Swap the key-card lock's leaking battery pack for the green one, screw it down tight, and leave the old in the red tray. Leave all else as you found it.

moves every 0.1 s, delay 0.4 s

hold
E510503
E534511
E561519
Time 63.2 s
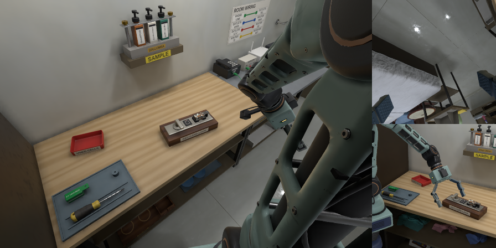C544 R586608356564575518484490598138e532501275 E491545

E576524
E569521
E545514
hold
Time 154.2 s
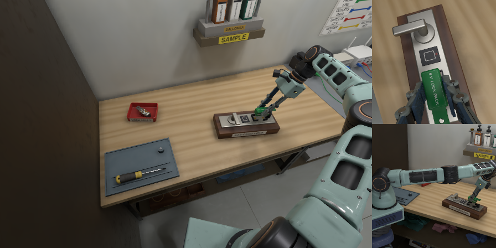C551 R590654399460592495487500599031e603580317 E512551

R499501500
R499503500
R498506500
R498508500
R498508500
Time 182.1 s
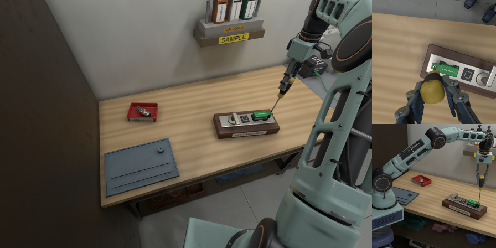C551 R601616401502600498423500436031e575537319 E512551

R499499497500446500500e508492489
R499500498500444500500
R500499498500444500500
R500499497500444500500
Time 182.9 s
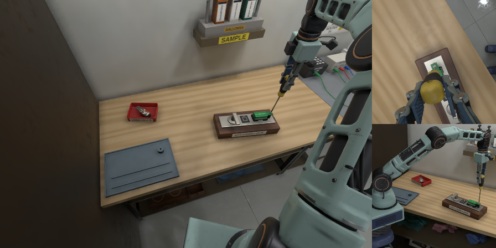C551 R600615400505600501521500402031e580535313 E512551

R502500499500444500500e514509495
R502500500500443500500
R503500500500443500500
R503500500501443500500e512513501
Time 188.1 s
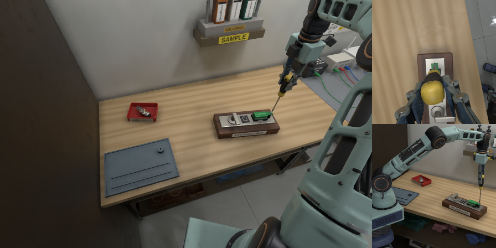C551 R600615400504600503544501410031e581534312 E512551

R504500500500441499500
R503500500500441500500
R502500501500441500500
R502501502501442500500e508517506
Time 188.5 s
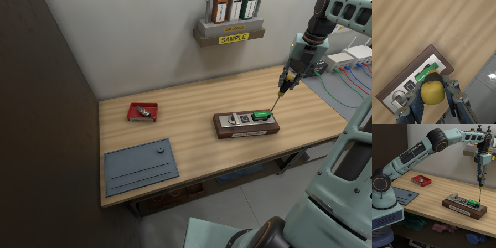C551 R601615399500600506599501487031e590538309 E512551

R502500502501441500500
R502500502500442499500
R500500503500441499500
R499501503500441500500e497515511
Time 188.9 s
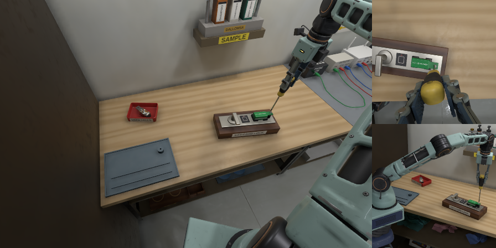C551 R602615400495600503572501569031e594545311 E512551

R499500503501441500500
R499500503501445500500
R499500502500465500500
hold
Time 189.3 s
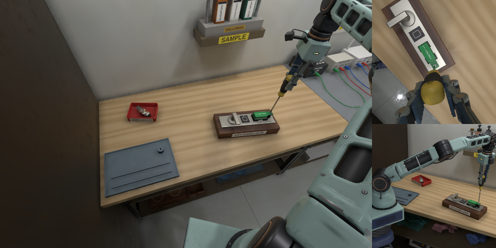C551 R603615401494600498492501600031e593551316 E512551

hold
R500499499501500499500
hold
hold
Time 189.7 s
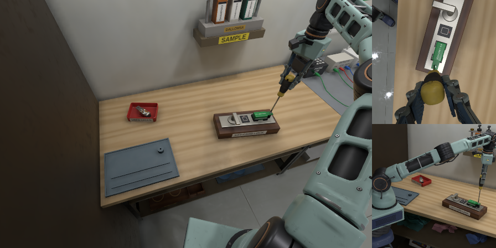C551 R602615402496600495434501575031e591554319 E512551

R499501500501500500500
R498503500502500498500
R499504499
R500505499500504500500
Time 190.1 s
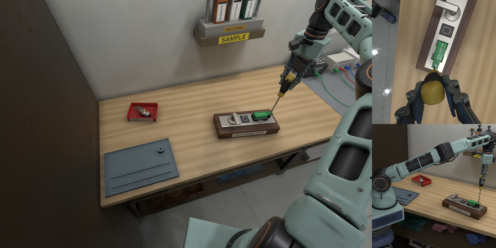C551 R602615401497600496434501575031e592553318 E512551

R501505500500523501500e503502499
R500505499499543500500e502499497
R500504499499553500500
R500504498500555500500
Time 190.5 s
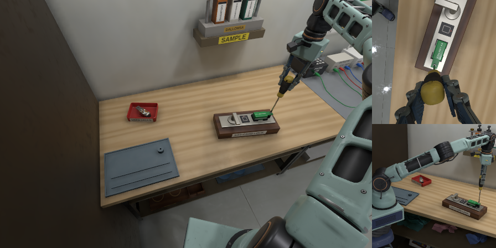C551 R602616401498600498435500576031e594551316 E512551

R500504498500556501500
R500504499500556501500
R499504500499555500500e497492495
R498504500499554500500e497492496
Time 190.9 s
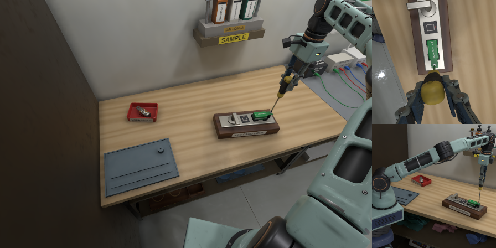C551 R602616401497600499492501600031e594549314 E512551

R498504499500556500500e496490496
R498504499500555500500
R498504500500556500500
R498504501499555500500
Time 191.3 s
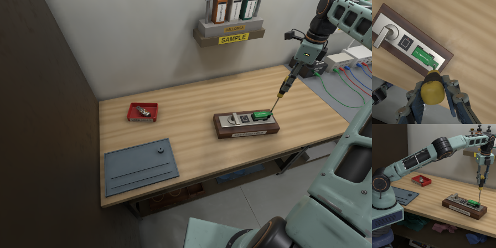C551 R602616400498600501569501573031e592544312 E512551

R498504501499556500500
R498504501500556500500e490493503
R498504501500556500500e491495504
R499504502500556500500e490497506
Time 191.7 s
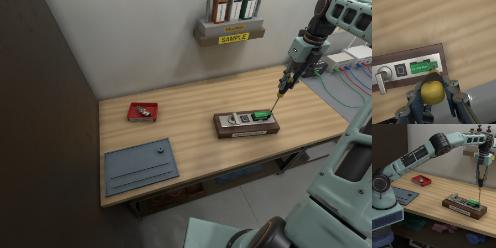C551 R601616400499600503600501499031e588539311 E512551

R499504503499556500500
R500504503499556500500
R500504502500555500500
R500504502500555500500
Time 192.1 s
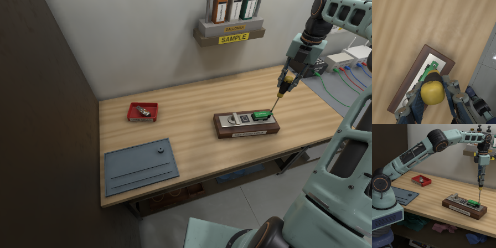C551 R600616400501600503566501425031e584537313 E512551

R501504502500556500500
R501504502499555500500e493504508
R501504502499555500500e495505506
R501504501499556500500
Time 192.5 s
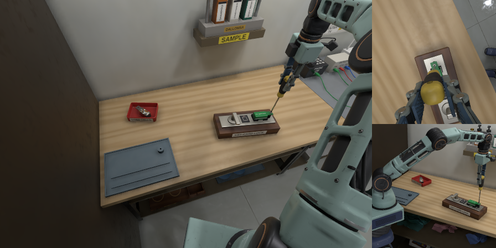C551 R600616401502600501489501401031e578536316 E512551

R502504501500556500500
R501504501499551500500
R501500501499533500500
R500496500499508499500
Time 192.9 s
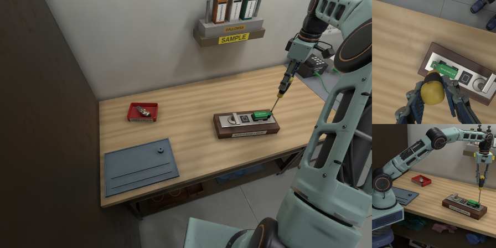C551 R601617402501600498419500441031e575538319 E512551

R499495499500478499500
R498497499500453500500
R498499499500443500500e509496492
R498500499500441500500
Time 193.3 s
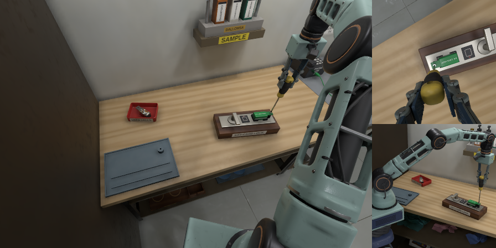C551 R601616402500600497400500497031e573539321 E512551

R498499498500442501500
R498499498500442501500
R500500498500441500500
R500500498501442500500e513499491
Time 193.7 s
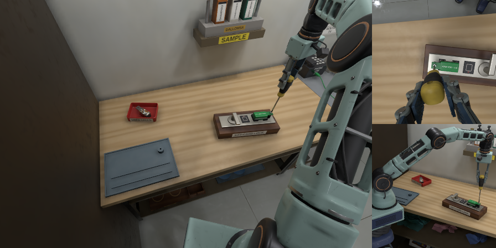C551 R600616401503600498425501434031e576537318 E512551

R500500498500442500500
R501500497500441500500
R501500498500441500500
R502500498500441500500e514506495
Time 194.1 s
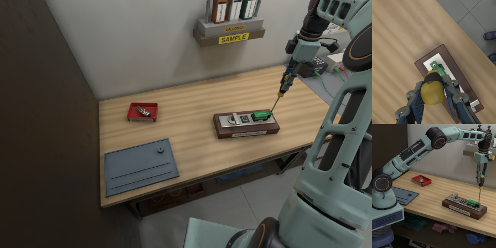C551 R600615401503600501503501400031e580536314 E512551

R502500499500441500500
R503500500500441500500
R502500500500441500500
R502500500500441500500e512512500
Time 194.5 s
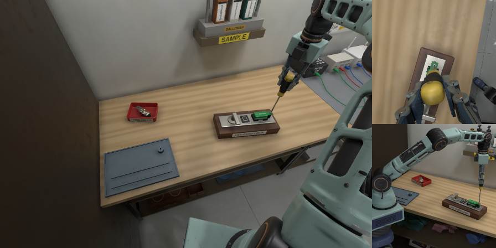C551 R600615400501600503580501439031e586537312 E512551

R502500501500441500500
R502500501500442500500
R501500502501442499500
R501500502501442499500e505512504
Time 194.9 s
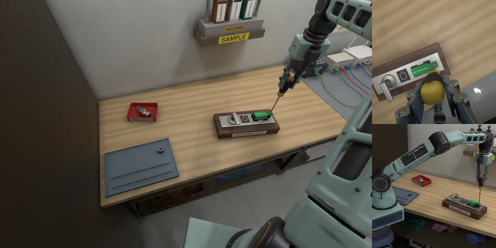C551 R601615399499600503599501513031e589540311 E512551

R501499502500441500500
R500500502500445500500
R499500501500466500500
R500500500500488499500
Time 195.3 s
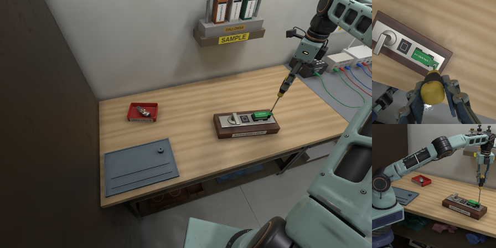C551 R602615400497600501543501590031e593547313 E512551

hold
hold
R500501500
R500502500
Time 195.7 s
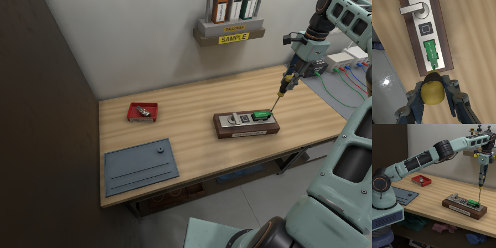C551 R602615401497600498481501598031e593549315 E512551

R500505500
R500506500500504500500
R500505499500524500500
R500505499500546501500e502494494
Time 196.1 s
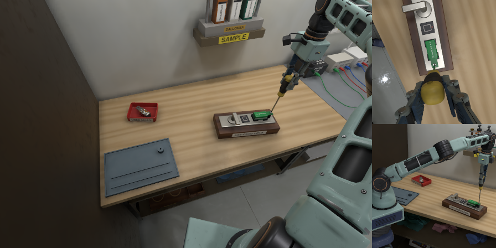C551 R602616401498600499480501598031e593549315 E512551

R500504498500555501500e502492493
R499504499500558500500e499490494
R499504499500559500500e497489495
R498504500500559500500
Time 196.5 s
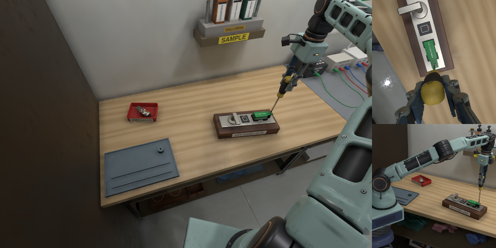C551 R602617401498600499496501600031e593549315 E512551

R498504500500558500500
R498504500500558500500
R498504501500559500500
R498504501500558500500e491493502
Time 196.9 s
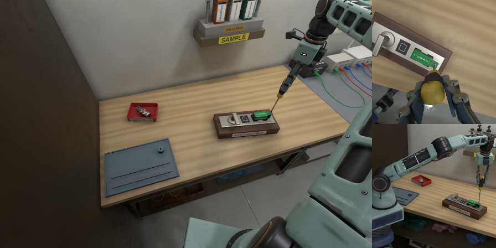C551 R602617400498600502572501569031e593544312 E512551

R498504502500559500500
R499504502500559500500
R499504502500558500500
R499504502500559500500
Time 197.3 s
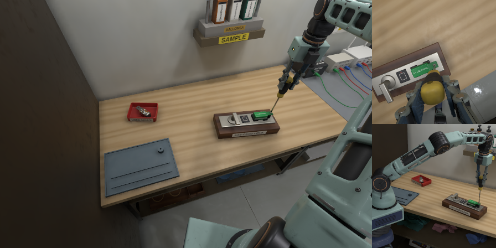C551 R601617400500600503598501479031e587538312 E512551

R500504502500559500500e490499508
R500504503499558500500e492503509
R501504503499558500500
R501504502500559500500
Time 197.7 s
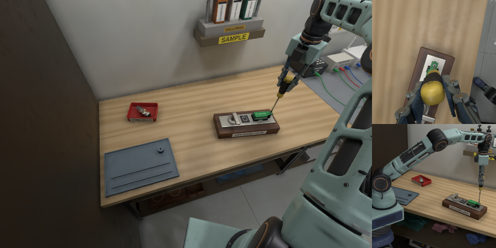C551 R600617400502600502556501417031e583536313 E512551

R501504501500559500500
R501504502500554500500
R501500501499535499500
R500496501499508499500
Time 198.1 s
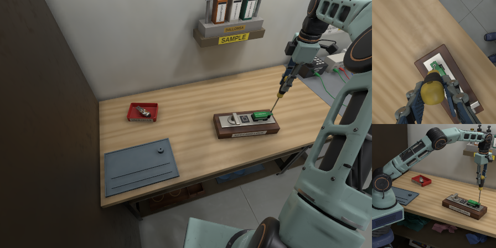C551 R600617401502600499462500407031e577537317 E512551

R499495499500478500500
R499497498500454500500e508497492
R499499498500444500500
R499499498500442500500
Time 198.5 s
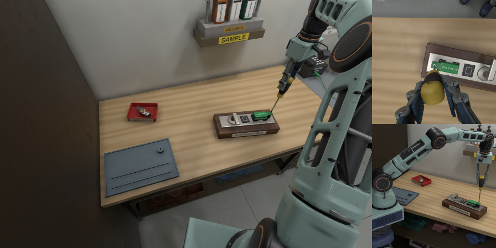C551 R600617402502600498415500447031e575538319 E512551

R499500498500441500500
R500500498500442500500e513500491
R501500498500442501500
R502500497500442501500
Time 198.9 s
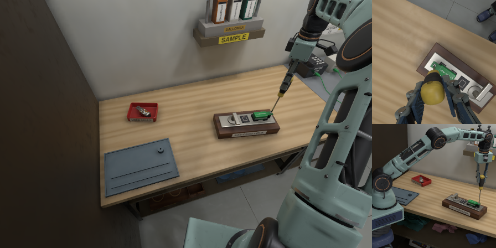C551 R600616401503600499468500405031e578536316 E512551

R501500498500441500500
R501500499500441500500
R502500499500442500500e514509496
R503500500500442500500
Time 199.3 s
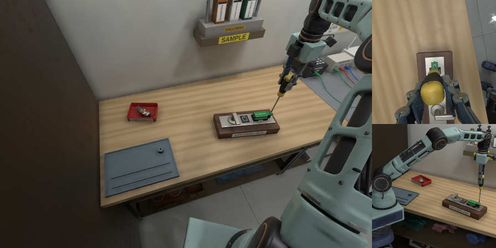C551 R600616400502600502553501415031e583536313 E512551

R503500500500441500500
R502500501500441500500
R502500501501442499500e509511501
R501500501501442499500
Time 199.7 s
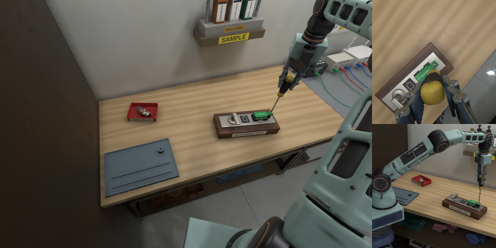C551 R601616400499600503599501487031e589540311 E512551

R501500501500441500500
R501500502500441500500
R500500503500442500500
R500500502501441500500e504512505
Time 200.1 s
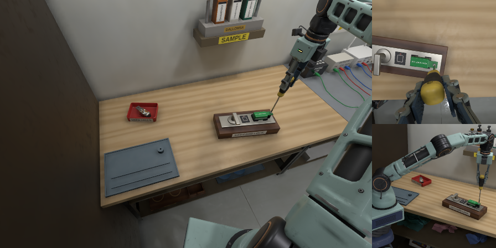C551 R602615400498600502573501569031e592544312 E512551

R499500502501442500500
R500500502500445499500
R499500501500465499500
hold
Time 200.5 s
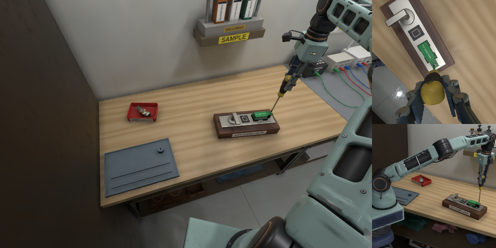C551 R602615401497600499492501600031e593550315 E512551

hold
hold
R500501500
R500502500
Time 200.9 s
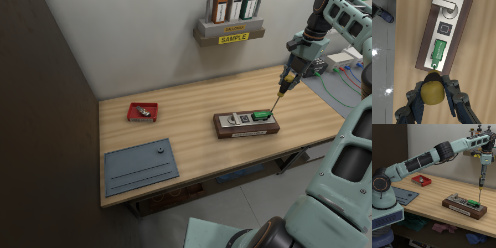C551 R602616401499600497434501575031e593551316 E512551

R500505500500499500500
R500506500500503500500
R500505499500523500500
R500505499500544500500e503497496
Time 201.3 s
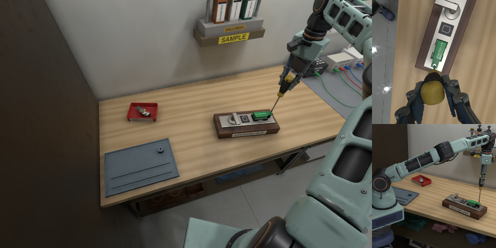C551 R602616401499600498434501575031e593551316 E512551

R500504499500553500500
R501504499500556501500
R501504498500556501500
R499504499500555500500
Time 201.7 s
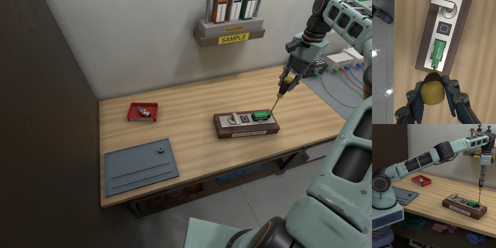C551 R602617401498600498453501588031e594550315 E512551

R499504499499556500500e497491495
R499504499499556500500e497492496
R499504499500556500500
R498504499500556500500
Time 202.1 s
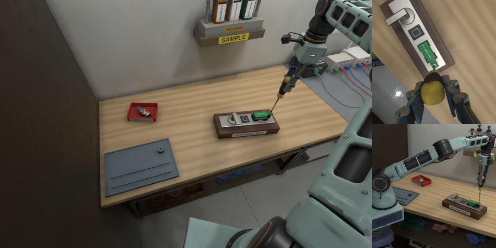C551 R602617400497600501533500594031e593546313 E512551

R498504500499555500500
R498504501499556500500
R498504501499556500500e491494502
R498504501500556500500
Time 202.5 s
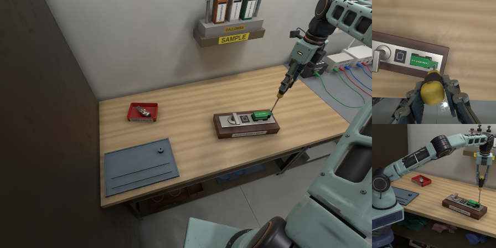C551 R602617400498600502588501548031e592543312 E512551

R499504501500555500500
R499504502499556500500
R499504502499556500500
R499504502499555500500e490500506
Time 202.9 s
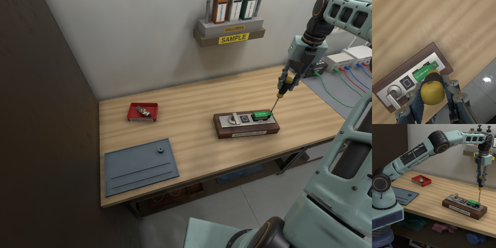C551 R601617400500600503591501458031e586538312 E512551

R500504502500555500500e492501507
R500504502500555500500e491502508
R501504502500557500500
R501504502499555500500
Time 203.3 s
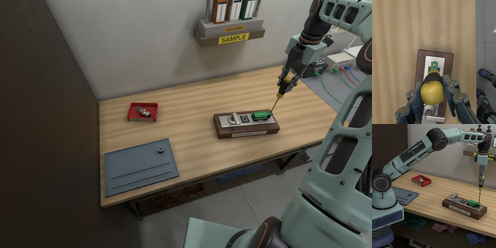C551 R600617400502600502530501404031e581536315 E512551

R501504501499556500500
R501504501500556500500
R501504500500555500500
R501504501499552500500e496504506
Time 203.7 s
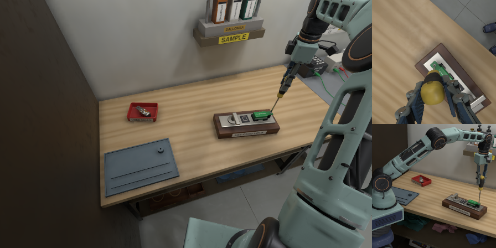C551 R600617401502600500450501414031e577537318 E512551

R500500501499533500500
R500496500500508500500
R499495500500478500500
R498497499500454500500
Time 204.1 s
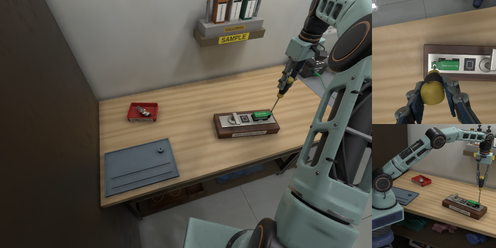C551 R601617402501600498402500478031e574538321 E512551

R498500499500443500500
R499500499500442500500
R499499498500441500500e510498492
R499499498500441500500
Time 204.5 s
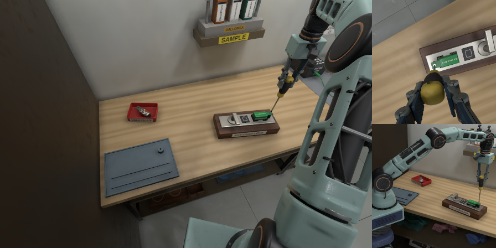C551 R601616402501600498404500472031e574538320 E512551

R499499498500441500500
R499500498500442500500
R500500498500442500500e514501492
R501500497500441500500
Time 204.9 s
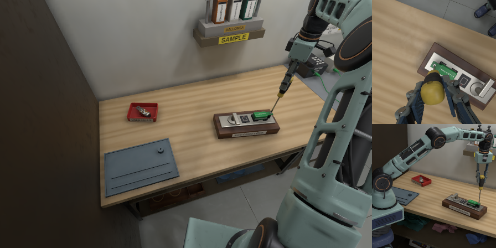C551 R600616401503600500461501408031e578536316 E512551

R502500498500441501500
R502500499500441500500
R502500499500441500500
R501500499500441500500e513510497
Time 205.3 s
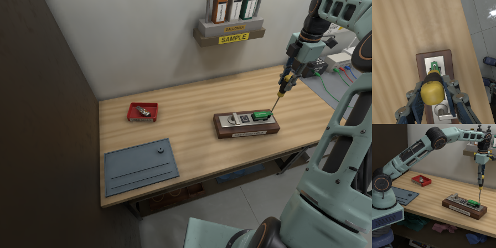C551 R600616400502600502545501411031e583536313 E512551

R502500500500441500500
R503500500500442500500
R502500501500442500500
R501500501501441499500e509511502
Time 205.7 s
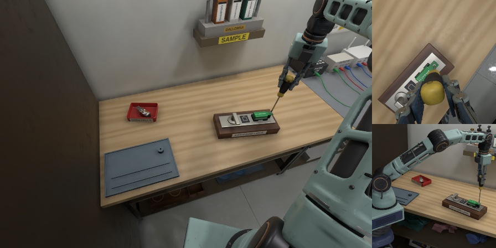C551 R601616399499600503598501480031e588539311 E512551

R501500502501440499500
R501500502500442500500
R500500502500441500500
R500501502500445500500
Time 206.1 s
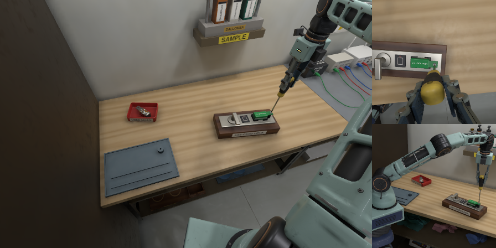C551 R602616400497600501578501563031e592544312 E512551

R501500501500466500500
R500500501500487500500
hold
hold
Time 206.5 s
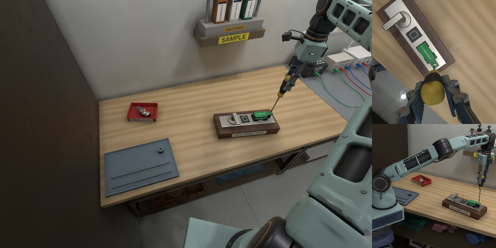C551 R602616400497600499501501600031e593549314 E512551

R500501500
R500503500
R500505500
R500505500500504500500e504503498
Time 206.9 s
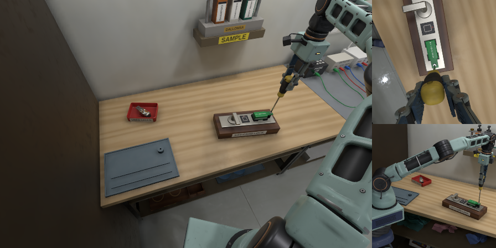C551 R602616401497600498480501598031e593549315 E512551

R500505499500524500500e504499496
R500505499500546500500e502495494
R500504498500556501500e500491493
R499504499500558500500e497488494
